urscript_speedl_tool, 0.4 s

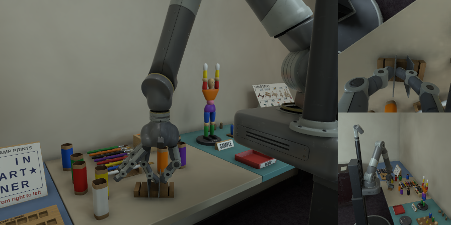R -27 336 678, 0 100 0, -100 0 0, 0, tips 0 -13 176, 30 122 159, 0 11 179, -30 125 157. Base. Camera 403, 0 20 98, 100 0 0

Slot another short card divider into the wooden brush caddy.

speedl(in_tool([-0.004, 0.000, -0.082, 0.00, 0.00, -0.02]), a=5)
rq_move(255)
set_thumb([0.000, 0.022, -0.008])
set_index([0.000, -0.033, 0.026])
set_middle([0.000, -0.034, -0.015])
set_ring([0.000, -0.028, 0.020])
set_base([0.000, 0.000, 0.000])
